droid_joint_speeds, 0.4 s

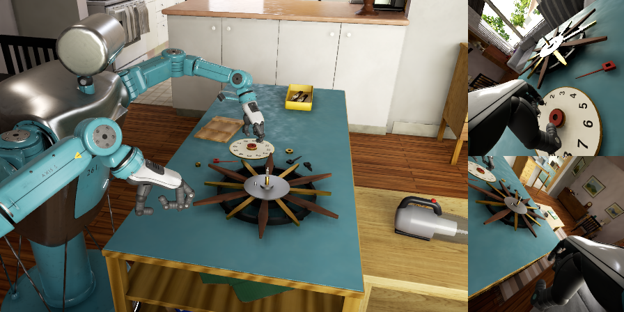R joints 109 78 -59 134 88 -78 33, 499 -263 163, 0 0 -100, 91 42 0, 28, tips 16 17 107, 17 77 107, 6 44 74. L joints 132 80 -113 99 112 -52 -35, 577 394 35, 0 0 -100, -71 70 0, 28, tips 16 -17 106, 16 -77 107, 6 -44 74. Torso joints 54. Base. Camera 772 -893 655, -18 87 -47, 98 21 1

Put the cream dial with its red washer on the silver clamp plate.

[0.00, 0.00, 0.00, 0.00, 0.00, 0.00, 0.00, 0.70, 0.000, 0.000, 0.000, 0.000, 0.000, 0.000, 0.000, 0.000, 0.000, -0.04, -0.01, -0.01, 0.00, 0.00, 0.04, -0.01, 0.71, 0.000, 0.000, 0.000, 0.000, 0.000, 0.000, 0.000, 0.000, 0.000, 0.000, 0.000, 0.000, 0.000]
